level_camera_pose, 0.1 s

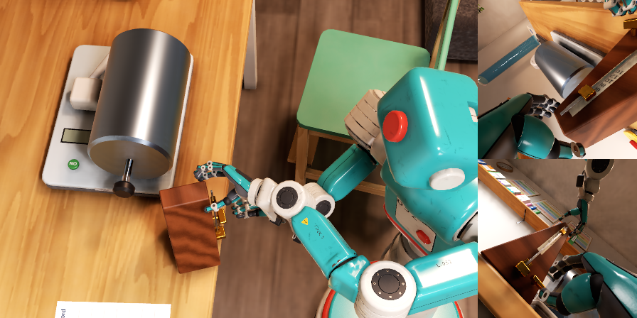R -49 1366 641, -95 20 -22, -20 -98 -4, 19, tips 10 16 82, 16 46 83, 4 45 83, -6 27 44, -14 26 39. L -99 1190 596, -92 34 -21, 22 0 -98, 50, tips 10 -1 82, 14 -61 83, 3 -61 83, -8 -61 80, -19 -63 71. Camera 2155, -3 87 48, 100 4 0
R488841410405520478480402496019t500500500i500500500m500500500r500500500l500500500 L475798399408534479522500402050t500500500i500500500m500500500r500500500l500500500

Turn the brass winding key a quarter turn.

R485842409405521478479402495020r499500500l499500500 L472799398408534480522500402042t500496500i500503500m500505500r500505500l500504501
